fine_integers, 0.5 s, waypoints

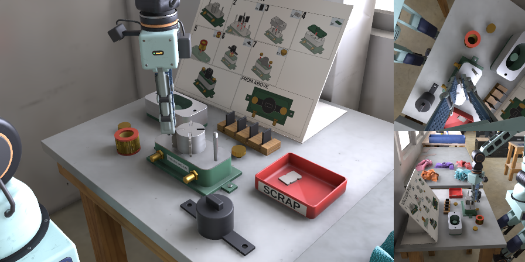R 380 33 111, -1 0 -100, 71 71 -1, 16. Camera -55 -538 513, 57 64 -51, 73 -68 -5
38022,3291,11147,-12011,-28953,83,1599

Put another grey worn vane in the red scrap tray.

37999,3288,8603,-12016,-28967,78,1600
